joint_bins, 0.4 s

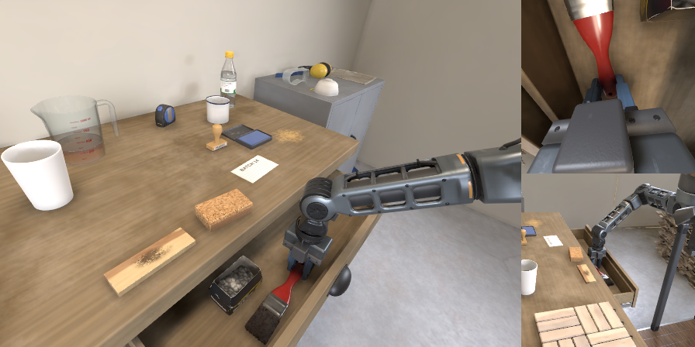R joints 96 86 -125 111 71 -60 -73, 593 -323 18, -1 0 -100, 100 9 -1, 30. Torso joints 297. Camera 456 82 562, 48 -67 -56, -76 -64 10

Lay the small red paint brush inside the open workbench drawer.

128 128 128 128 128 128 128 131 128
